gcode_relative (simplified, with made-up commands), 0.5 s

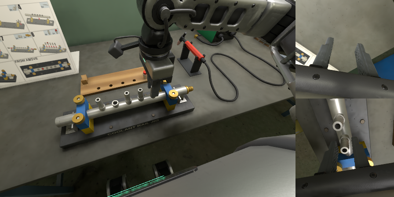R 336 -109 108, -1 0 -100, 100 0 -1, 26. L 361 331 218, 8 6 -99, -57 82 1, 41. Base. Head -17 54. Camera 110 -22 385, 57 -18 -80, -30 -95 0

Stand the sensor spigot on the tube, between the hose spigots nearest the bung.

T1 G91 G1 X33.6 Y-4.2 Z20.7
